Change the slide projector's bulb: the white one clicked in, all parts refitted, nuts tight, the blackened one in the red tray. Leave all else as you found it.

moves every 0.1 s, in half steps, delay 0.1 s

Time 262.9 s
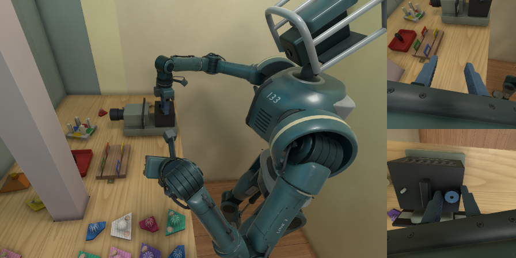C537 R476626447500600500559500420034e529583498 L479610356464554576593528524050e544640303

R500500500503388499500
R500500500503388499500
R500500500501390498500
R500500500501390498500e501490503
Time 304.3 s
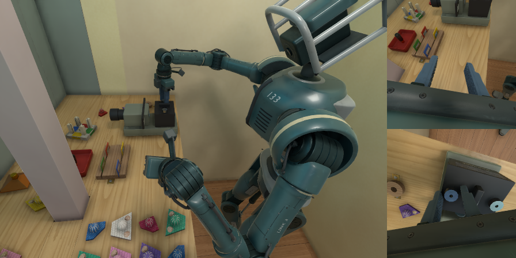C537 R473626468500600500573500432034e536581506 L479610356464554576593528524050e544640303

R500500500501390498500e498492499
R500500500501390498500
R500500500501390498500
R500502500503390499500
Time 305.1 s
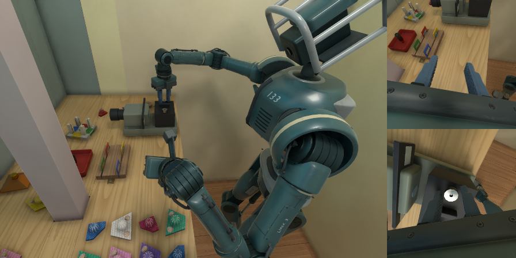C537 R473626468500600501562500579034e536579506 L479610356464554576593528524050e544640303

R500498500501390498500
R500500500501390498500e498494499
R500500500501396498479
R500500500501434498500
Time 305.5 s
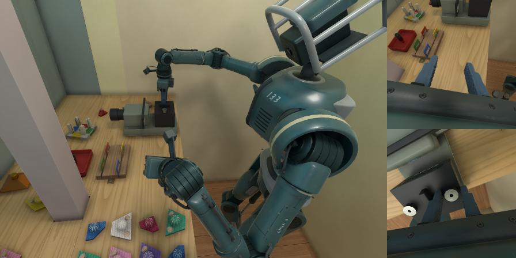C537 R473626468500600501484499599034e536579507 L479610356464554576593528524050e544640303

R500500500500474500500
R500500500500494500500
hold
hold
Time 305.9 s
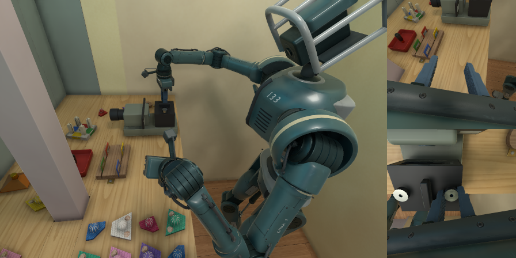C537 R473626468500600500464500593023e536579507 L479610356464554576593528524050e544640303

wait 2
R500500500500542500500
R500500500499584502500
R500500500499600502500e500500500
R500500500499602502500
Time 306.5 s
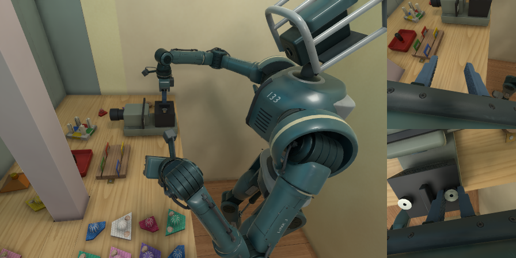C537 R473626468500600501503499600023e536579506 L479610356464554576593528524050e544640303

R500500500499602504500
R500500500499602504500
R500500500499602502500e503496503
R500500500499602502500
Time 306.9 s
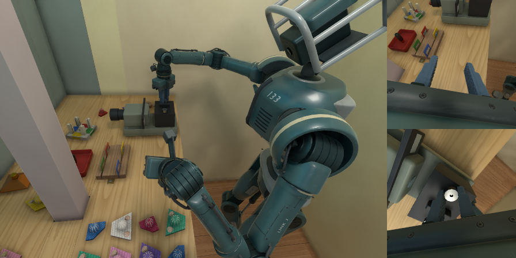C537 R473626468501600501572499570023e536579506 L479610356464554576593528524050e544640303

R500500500499602504500
R500500500499602504500
R500500500499600504500
R500500500501600504500
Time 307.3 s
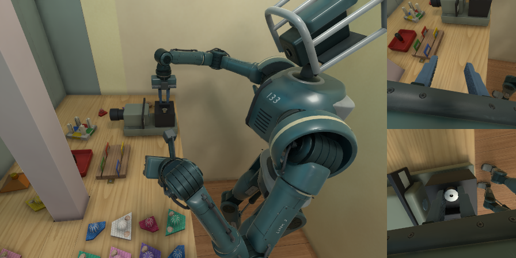C537 R473626468501600500600499501023e536580506 L479610356464554576593528524050e544640303

R500500500501602504500e505500504
R502500501501602504500
R502500501501602504500
R502500501501602504500
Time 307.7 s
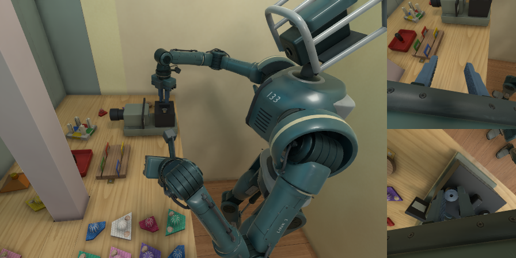C537 R473626468501600500573500432023e536581506 L479610356464554576593528524050e544640303

R502500501501602503500e500498500
R502500501501602503500
R502500501501600503500
R502500501501600503500
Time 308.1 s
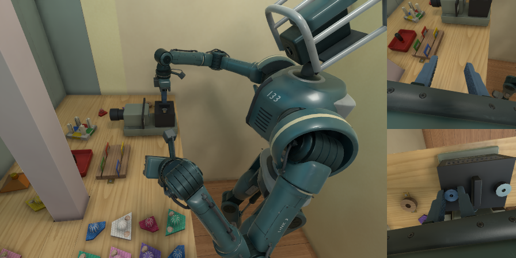C537 R473626468500600500505500400023e536581506 L479610356464554576593528524050e545639303

R502500501501602503500e503498503
R502500501501600503500
R502500501499588502500
R503500499499578502500
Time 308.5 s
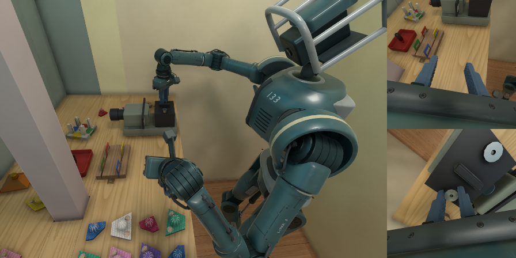C537 R473626469500600501436501423023e536582506 L479610356464554576593528524050e544640303

R503500499499572502500
R501500498499570502500
R501500498499570504500
R501500498499570504500e503498503
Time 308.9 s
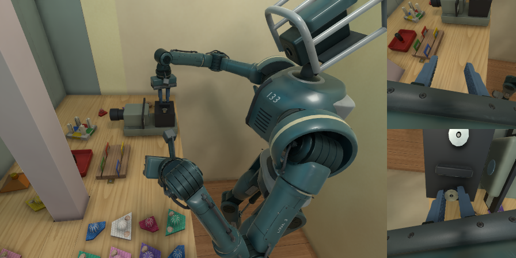C537 R473626469501600501406501467023e536583506 L479610356464554576593528524050e544640303

R501500498499572504500
R501500498499572502500
R501500498499572502500
R501500498499570502500
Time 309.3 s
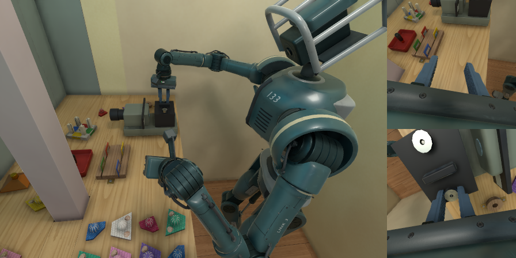C537 R473626469501600500402501519023e536583506 L479610356464554576593528524050e544640303

R500500500500494500500
hold
hold
hold
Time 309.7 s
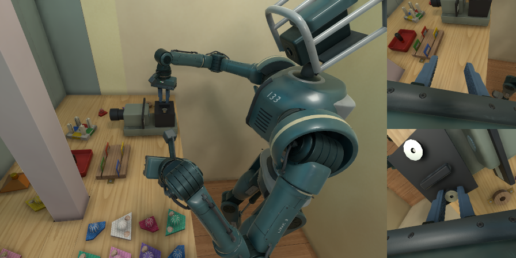C537 R473626468500600500403500524022e536583505 L479610356464554576593528524050e544640303

hold
R501500503500528500500
R501500503500556500500
R500500500500556500500
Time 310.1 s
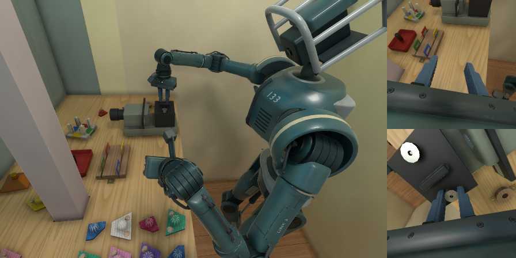C537 R473626468501600500409501542022e536584505 L479610356464554576593528524050e544640303

R500500500499540502512e498498499
R500500500499524502500
R500498500502512501500
R501490498
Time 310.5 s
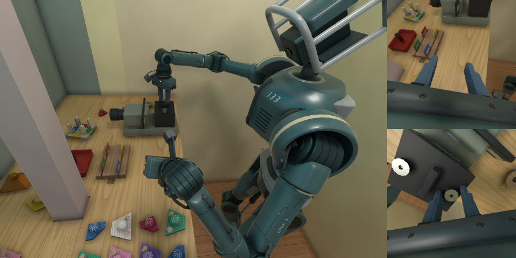C537 R473626469500600500419500559034e536584506 L479610356464554576593528524050e544640303

R501480498499498502500
R503470499499486510500
R504464499499476516500
R507466498501472517500
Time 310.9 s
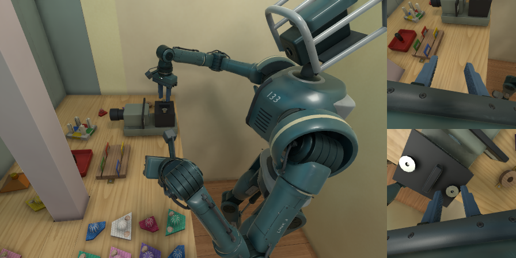C537 R474620468494600500415495552034e538582508 L479610356464554576593528524050e544640303

R509472499503472518526
R509476499504472520500
R509478499505472518500
R509480499507472519500
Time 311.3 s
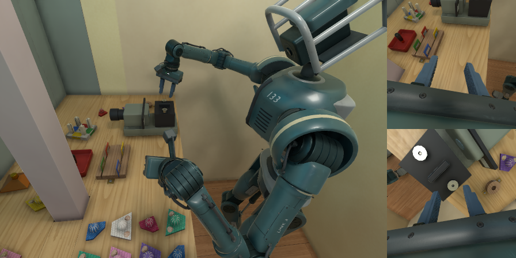C537 R476614468479598500407481532052e543581512 L479610356464554576593528524050e544640303

R509480499509472519500
R509480499511474518500
R509480499512474516500e522488515
R509480499514474517500
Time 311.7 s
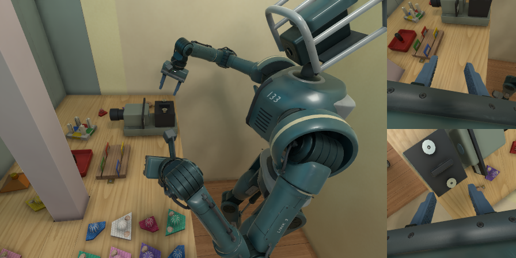C537 R478610467466594501407466511060e548579515 L479610356464554576593528524050e544640303

R511480499516476517500
R513478500516476517500
R513476500517476518500
R513474498520478517500
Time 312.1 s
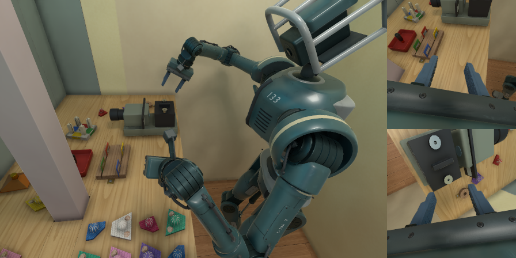C537 R480605467452588505412453488060e553578518 L479610356464554576593528524050e544640303

R515474498521480515500
R515476498515484511500
R513482500510488507500
R508490500
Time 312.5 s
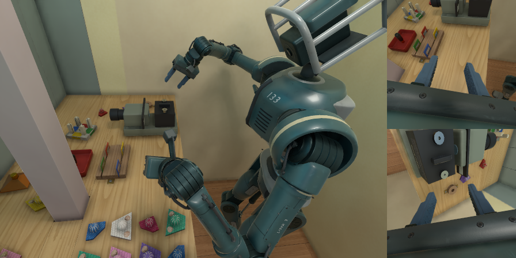C537 R483600467444582509420448472060e556576520 L479610356464554576593528524050e544640303

R503496499502498501500
R500500500
hold
hold
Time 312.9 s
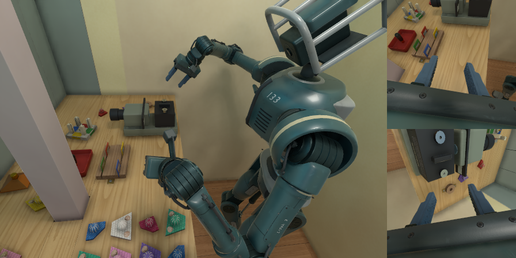C537 R484599467443582509420448470060e556576520 L479610356464554576593528524050e544640303

hold
hold
hold
hold
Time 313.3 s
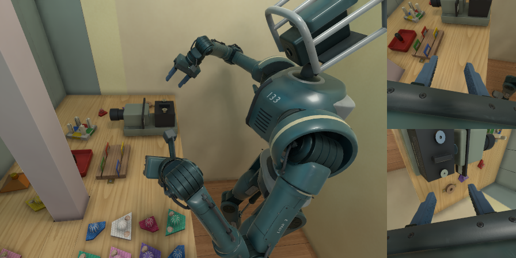C537 R484599467443582509420448471060e556576520 L479610356464554576593528524050e544640303

hold
hold
hold
hold
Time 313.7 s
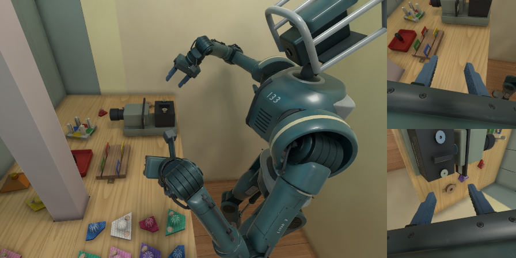C537 R484599467443582509420448471060e556576520 L479610356464554576593528524050e544640303

done
